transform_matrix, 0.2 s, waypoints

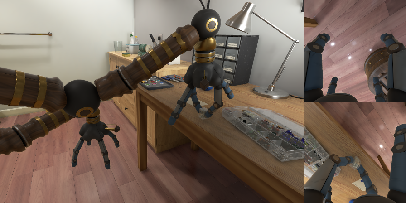R 847 -371 797, 15 -3 -99, 19 98 0, 20, tips 0 -21 179, 141 -1 162, 0 19 179, -139 0 163. L 586 22 497, 0 0 -100, 0 -100 0, 195, tips 0 110 179, 110 0 179, 0 -110 179, -110 0 179. Camera 345 -670 1051, 60 70 -37, 76 -65 1
right matrix: -0.969 0.192 0.153 0.847 0.190 0.981 -0.027 -0.371 -0.155 0.003 -0.988 0.797; gripper: 0.020; thumb: 0.000 -0.021 0.179; index: 0.141 -0.001 0.162; middle: 0.000 0.019 0.179; ring: -0.139 0.000 0.163
left matrix: 1.000 -0.001 -0.002 0.586 -0.001 -1.000 0.002 0.022 -0.002 -0.002 -1.000 0.497; gripper: 0.195; thumb: 0.000 0.110 0.179; index: 0.110 0.000 0.179; middle: 0.000 -0.110 0.179; ring: -0.110 0.000 0.179

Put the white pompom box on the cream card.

right matrix: -0.969 0.191 0.153 0.864 0.189 0.981 -0.029 -0.353 -0.156 0.001 -0.988 0.805; gripper: 0.005; thumb: 0.000 -0.018 0.178; index: 0.142 -0.001 0.161; middle: 0.000 0.016 0.178
left matrix: 1.000 0.000 -0.001 0.587 0.000 -1.000 0.002 0.022 -0.001 -0.002 -1.000 0.497
